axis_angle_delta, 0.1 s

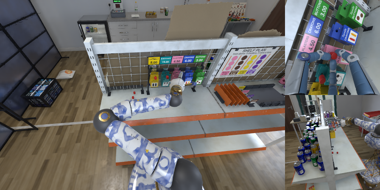R 579 -163 205, 87 -44 -22, -17 15 -97, 10, tips 0 -13 133, 14 8 150, -7 6 130. Base. Camera 19 142 681, 68 -8 -73, -11 -99 0

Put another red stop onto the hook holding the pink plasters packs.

position: 0.5 -0.1 0.0; rotation: 0.25 -0.90 -0.37 1.0; gripper: 0.0; thumb: 0.0 0.2 -0.1; index: -0.4 -0.4 -0.2; middle: 0.0 0.0 -0.1
base: 0.0 0.0 0.0
